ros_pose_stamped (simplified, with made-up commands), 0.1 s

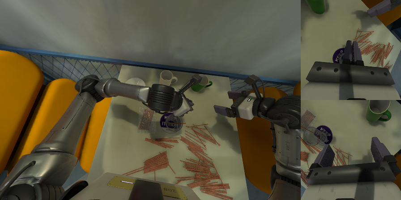R 412 -294 209, 40 46 -79, 75 -66 -2, 94. L 372 -130 220, 20 -71 -67, -88 -43 19, 2. Camera 215 8 622, 36 5 -93, 14 -99 0
right_pose: {position: {x: 0.4120, y: -0.2940, z: 0.2086}, orientation: {x: -0.865, y: -0.386, z: -0.290, w: 0.138}}
right_gripper: {position: 0.0940}
left_pose: {position: {x: 0.3721, y: -0.1296, z: 0.2204}, orientation: {x: 0.794, y: -0.454, z: 0.289, w: 0.282}}
left_gripper: {position: 0.0022}

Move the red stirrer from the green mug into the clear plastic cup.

right_pose: {position: {x: 0.4122, y: -0.2940, z: 0.2088}, orientation: {x: -0.865, y: -0.386, z: -0.290, w: 0.138}}
left_pose: {position: {x: 0.3558, y: -0.1199, z: 0.2155}, orientation: {x: 0.794, y: -0.459, z: 0.278, w: 0.286}}
left_gripper: {position: 0.0044}
